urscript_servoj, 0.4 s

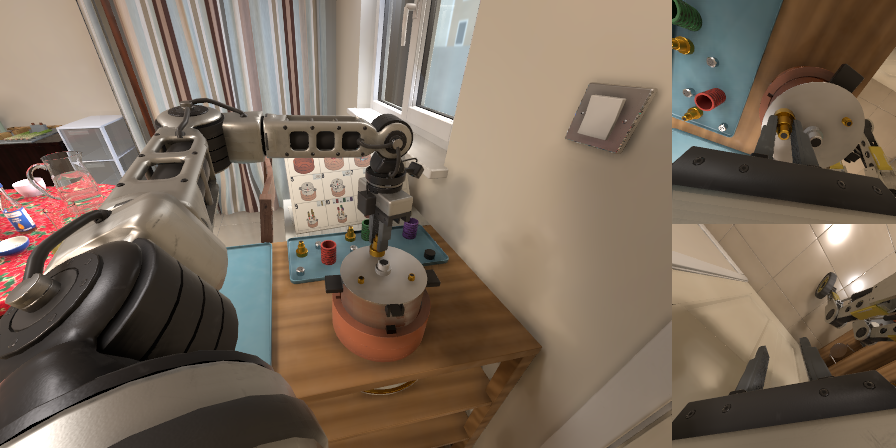R joints 83 117 -73 133 -80 95 -25, 210 -431 194, 0 0 -100, -66 75 0, 44. L joints 114 73 -114 102 -83 88 -163, 414 383 172, 0 0 -100, -20 -98 0, 20. Torso joints 379. Base. Head 55 33. Camera 91 73 493, 48 69 -54, 82 -57 0
servoj([1.4471, 2.0501, -1.2799, 2.3260, -1.4026, 1.6665, -0.4290]) # right
rq_move(153) # right
servoj([1.9884, 1.2690, -1.9817, 1.7854, -1.4545, 1.5344, -2.8498]) # left
rq_move(208) # left
set_torso([0.379])
set_base([0.000, 0.000, 0.0000])
set_head([0.9594, 0.5680])

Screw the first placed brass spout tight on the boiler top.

servoj([1.9871, 1.2695, -1.9828, 1.7865, -1.4557, 1.5320, -2.8493]) # left
rq_move(162) # left
set_base([0.000, 0.000, -0.0001])
